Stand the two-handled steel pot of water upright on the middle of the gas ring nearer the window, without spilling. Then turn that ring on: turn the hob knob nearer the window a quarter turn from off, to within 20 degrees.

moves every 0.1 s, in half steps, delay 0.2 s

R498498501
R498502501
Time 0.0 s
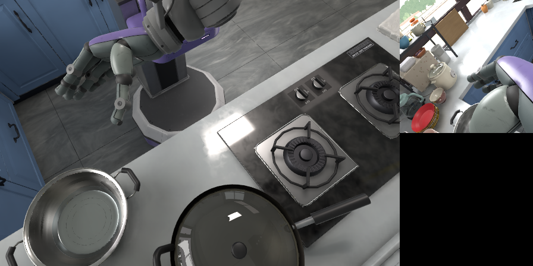C565 R455577299460538417414516549093t515490622i521603619m504605623r487605619l472601598e494571348

R498510501e502512499
R501522502e501522502
R501532502e500534500
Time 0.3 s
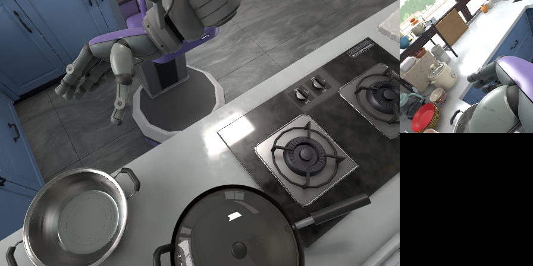C565 R455577299460538417414516549093t515490622i521603619m504605623r487605619l472601598e494571348

R500542500e500544500
R498550501e500550500
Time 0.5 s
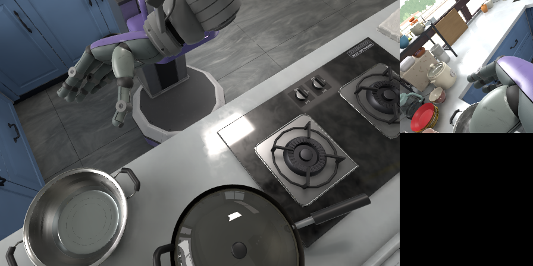C565 R455580299460538417414516549093t515490622i521603619m504605623r487605619l472601598e494573348

R498558501e499556503
R498554501e499554503
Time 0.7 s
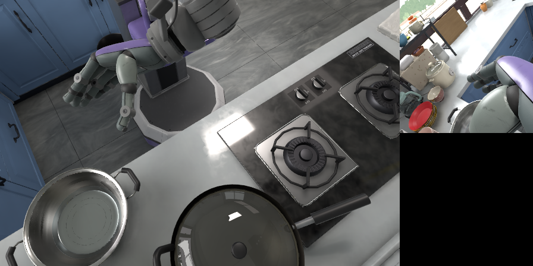C565 R455584299460539417414516549093t515490622i521603619m504605623r487605619l472601598e494578348

R498552501e500552500
R498544501e502546499
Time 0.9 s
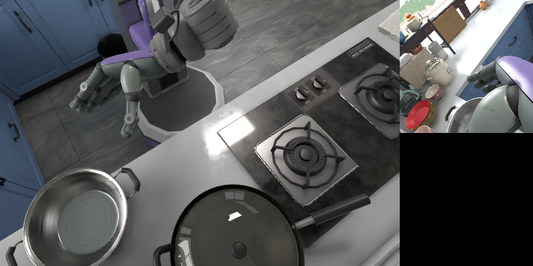C565 R455590299460538417414516549093t515490622i521603619m504605623r487605619l472601598e494583348

R500538500e500540500
R500540500e500542500
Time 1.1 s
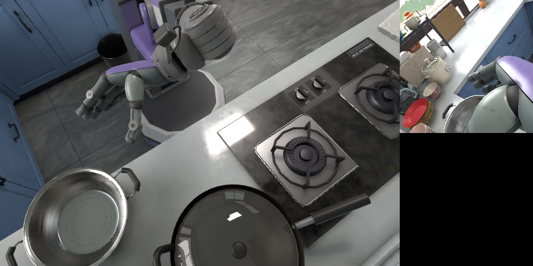C565 R455596299460538417414516549093t515490622i521603619m504605623r487605619l472601598e494591348

R501548502e500548500
R499544503e499544503
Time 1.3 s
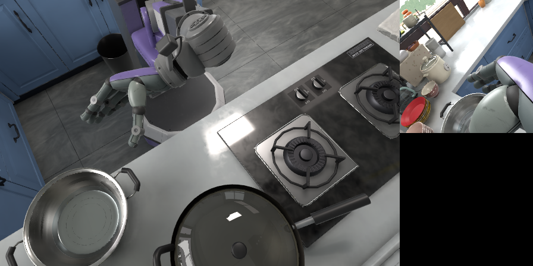C565 R455600299460538417414516549093t515490622i521603619m504605623r487605619l472601598e494595348

R498538501e500540500
R498538501e499540498
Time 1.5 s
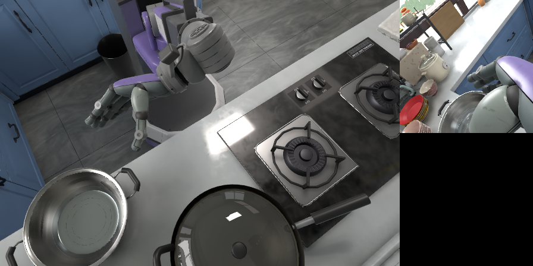C565 R455605299460538417414516549093t515490622i521603619m504605623r487605619l472601598e494600348

R498540501e502542499
R498536501e500538500
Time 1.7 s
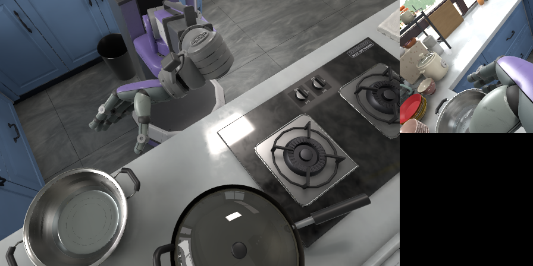C565 R455609299460538417414516549093t515490622i521603619m504605623r487605619l472601598e494604348

R500542500e500544500
R500546500e500546500
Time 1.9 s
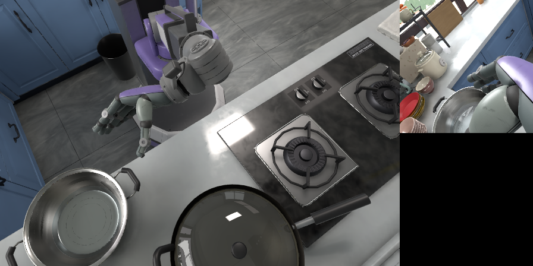C565 R455612299460538417414516549093t515490622i521603619m504605623r487605619l472601598e494606348

R501550502e498550501
R499544503e498546501
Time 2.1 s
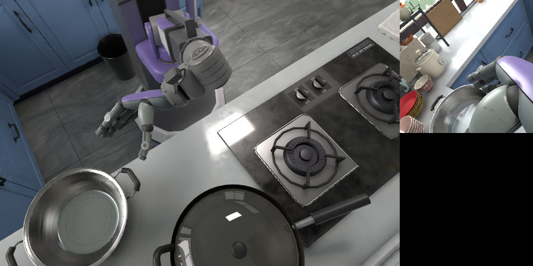C565 R455618299460539417414516549093t515490622i521603619m504605623r487605619l472601598e494613348

R498540501e500542500
R498534501e500536500
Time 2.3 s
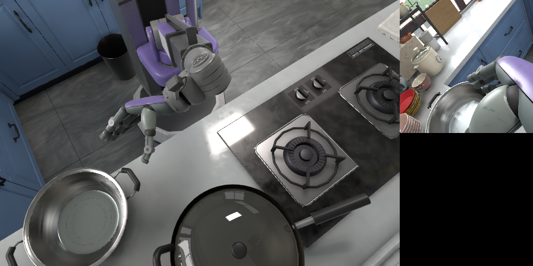C565 R455622299460539417414516549093t515490622i521603619m504605623r487605619l472601598e494615348

R498524501
Re500512500
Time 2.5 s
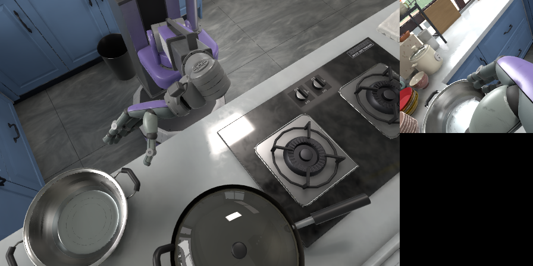C565 R455627299460538417414516549093t515490622i521603619m504605623r487605619l472601598e494622348

R500502500
hold
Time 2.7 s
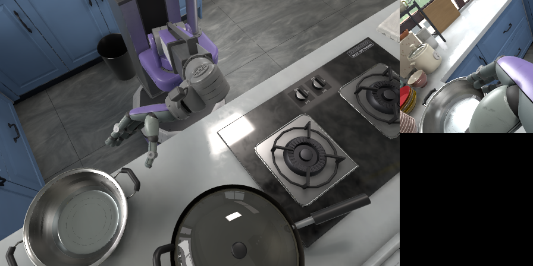C565 R455629299460539417414516549093t515490622i521603619m504605623r487605619l472601598e494623348

hold
hold
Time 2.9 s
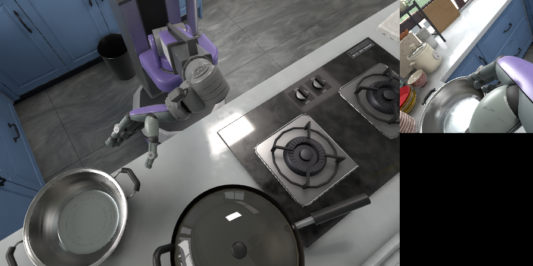C565 R455629299460539417414516549093t515490622i521603619m504605623r487605619l472601598e494623348

R494502502504496499500i500499500m500499500
R492502502508492500500t500504500i500496501m500496500r500496500l500497502
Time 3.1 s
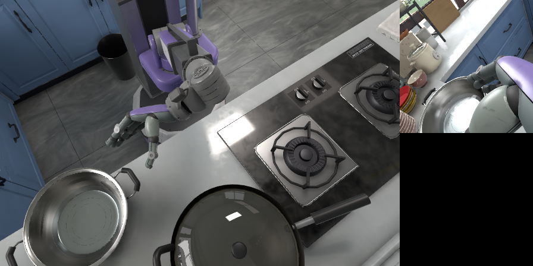C565 R455629299460538417414516549093t515490622i521603619m504605623r487605619l472601598e494623348

R486502502514484498500t500508500i500494502m500493500r500493500l500495503
R480502502518478498500t500510500i500492503m500490500r500490500l500493504
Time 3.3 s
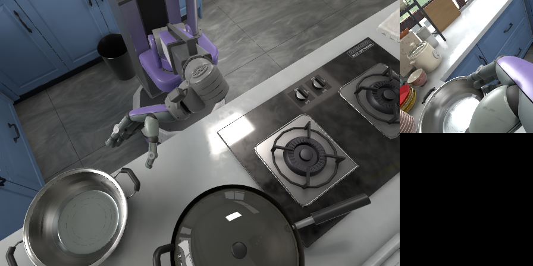C565 R455629299461540417413515548093t515490622i521603619m504604623r487605619l472601598e494623348

R473504502523474499500t500511500i500493502m500489500r500489500l501492504
R473504502525470501500t500511500i500493502m500489500r500489500l501491503
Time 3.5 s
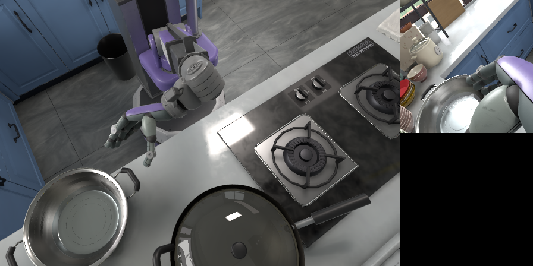C565 R453630299466545417411513543088t515496622i521599621m504600623r488600620l472598601e492622349

R473502502525468501500t500511500i500492501m500489500r500489500l500491503
R473502502524468503500t500509500i500490501m500489500r500489500l500492503
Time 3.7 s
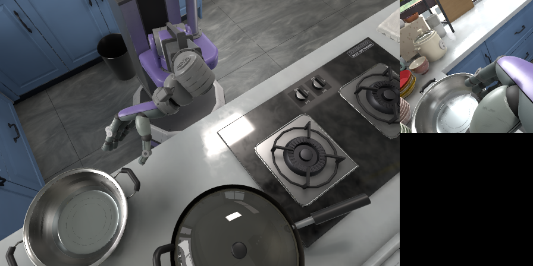C565 R451631300477553419406509533073t515504622i521593622m504591623r488591620l472591604e485620352

R473500502522468504500t500507500i500489501m500490500r500490500
R471500503520466504500t500506500i500494500m500495500r500496500l500495501
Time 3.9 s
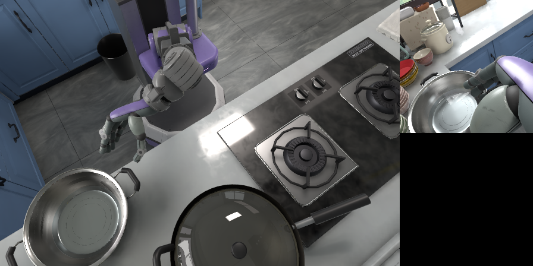C565 R449631300483559421404507525063t515509622i521588623m504586623r488586620l472587605e482619353

R471500503521466506500t500505500i500497500m500496500r500497500l500498501
R473500502519466507500t500501500m500498500l500497501
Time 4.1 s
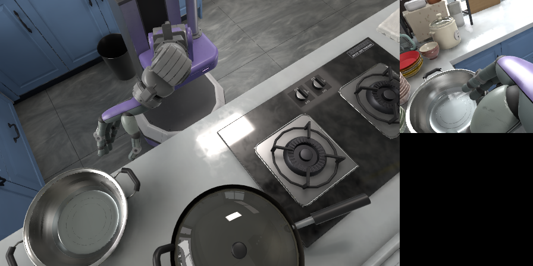C565 R447632300491565424401504515052t515513622i521582623m504579623r488580620l472583606e477617355

R473500500517464507500i500497500l500499500
R473502500516464510500t500501500l500498500
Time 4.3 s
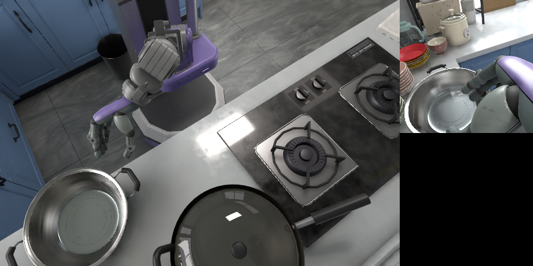C565 R444632300499570428400501503048t515516622i521580623m504578623r488579620l472581606e472616356

R473500500514464510500t500503499i500499500m500499500
R473500502512464511500t501514497i500494499m500496499
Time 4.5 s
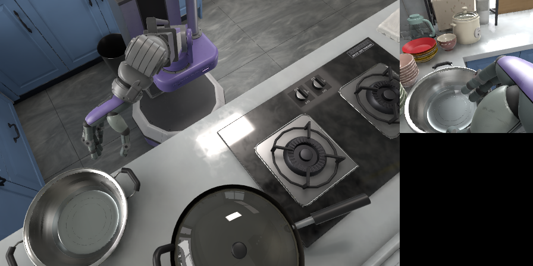C565 R441632300507575434401498487047t515516622i521578623m504577623r488578620l472580607e464614358

R471500503510464514500t500501500i500499500m500501500
R473502502510466514500m500501500
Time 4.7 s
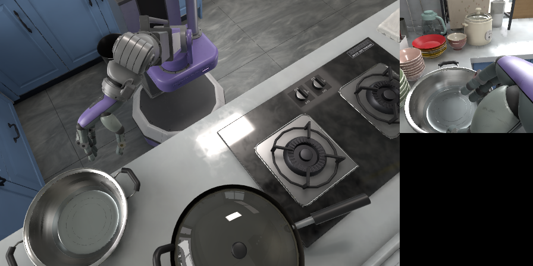C565 R439632300511577438403496477044t515518622i521578623m504576623r488578620l472579607e462614359

R475502499509466514500
R475502499507464515500
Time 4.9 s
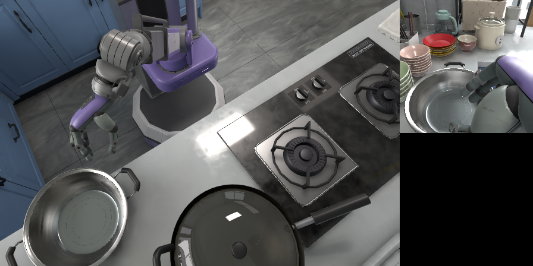C565 R436633301516581444408492462041t515521622i521576623m504576623r488578620l472579607e454614361

R473502502505464515500
R473502502503464518500
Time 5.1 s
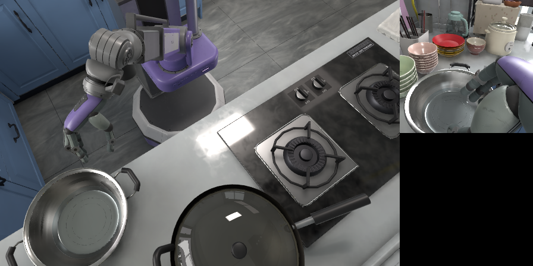C565 R434633301518583448414488451043t515519622i521577623m504577623r488578620l472579607e449614361

R473502502502466518500
R475504501502466518500
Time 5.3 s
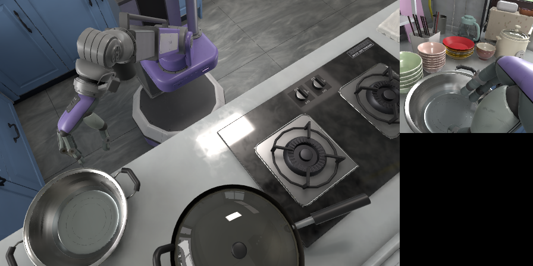C565 R432633301520585451419485443043t515518622i521577623m504577623r488578620l472579607e446614362

R475506501500466519500
R475506501498466520500
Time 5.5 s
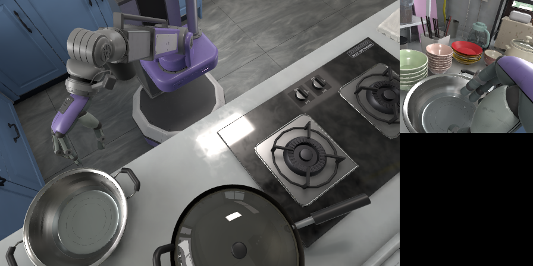C565 R429634301520586454428481433043t515518622i521577623m504577623r488578620l472579607e442614363

R474508504496466520500
R474510504494466521500
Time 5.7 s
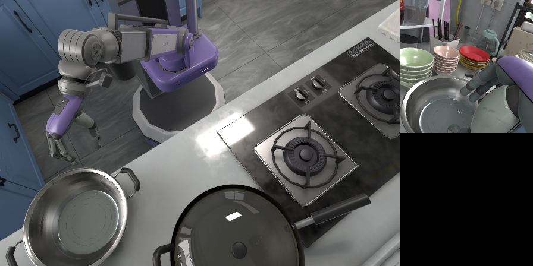C565 R426635301519588456441475423043t515518622i521577623m504577623r488578620l472579607e435616364

R476512503492468521500
R475514501492468521500
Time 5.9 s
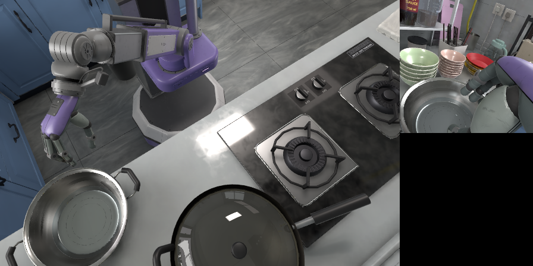C565 R424636302518588457450471419043t515518622i521577623m504577623r488578620l472579607e432617365

R474516504490470522500
R472518504488470523500
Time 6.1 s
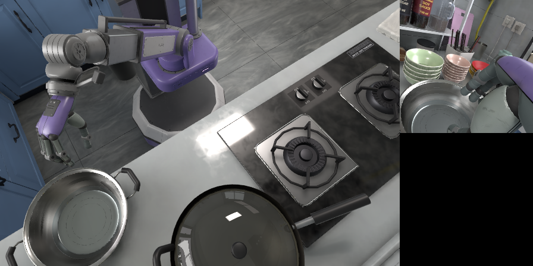C565 R421637302516589456465464414043t515518622i521577623m504577623r488578620l472579607e426620366

R474520504486472523500
R474524504484472524500
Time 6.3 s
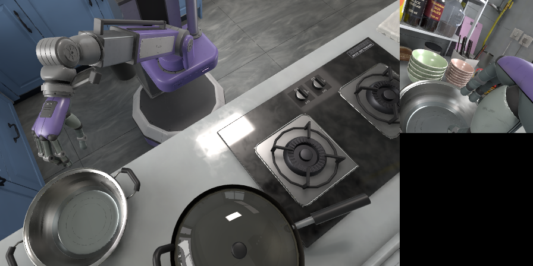C565 R419639302514588455474459412043t515518622i521577623m504577623r488578620l472579607e424621367

R472528504483474526500
R470532505482474524500
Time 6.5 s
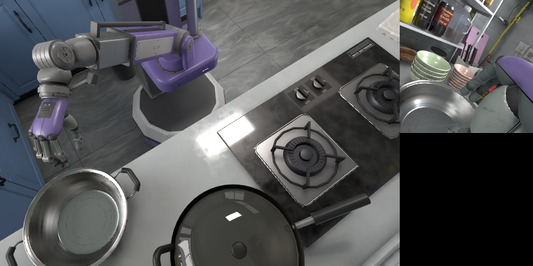C565 R415641302511587451489452413043t515518622i521577623m504577623r488578620l472579607e418627369

R472534504482478524500
R475536506482482522500
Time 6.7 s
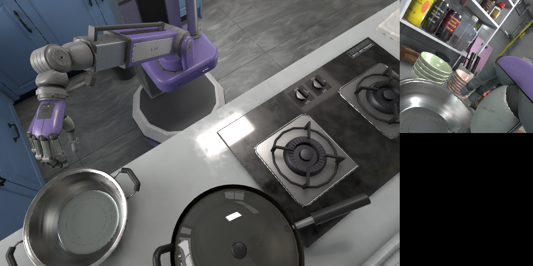C565 R413644303508585448499448415043t515518622i521577623m504577623r488578620l472579607e416629370

R480530504484486517500
R488520502490490509500
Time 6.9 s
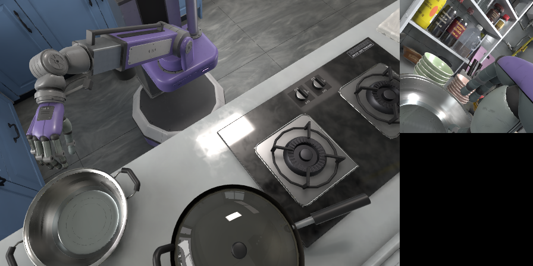C565 R409648303505581442512442420043t515518622i521577623m504577623r488578620l472579607e410637372

R494508502495496506500
hold
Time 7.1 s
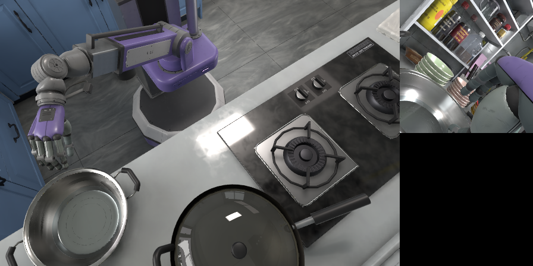C565 R408650303504579439518439423043t515518622i521577623m504577623r488578620l472579607e408641372

hold
hold
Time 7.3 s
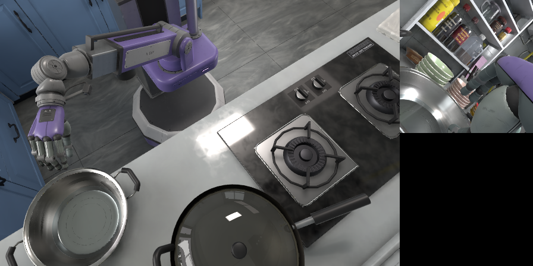C565 R407651303503578438519439423043t515518622i521577623m504577623r488578620l472579607e408641373

hold
hold
hold
R502500499
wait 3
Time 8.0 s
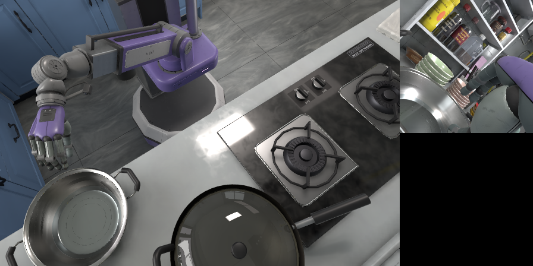C565 R407651303504579438518439423043t515518622i521577623m504577623r488578620l472579607e408641373

R503510503497500499500
R508524504493498498500
R512548505487498498500
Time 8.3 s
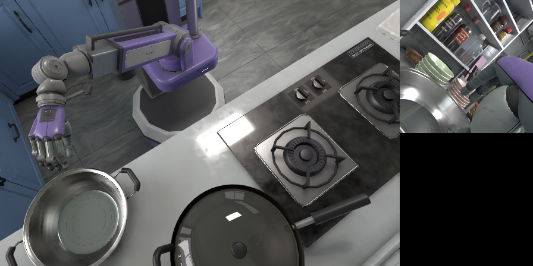C565 R407651303504578438518439423043t515518622i521577623m504577623r488578620l472579607e408642373

R511566501485498498500
R508580493485500498500
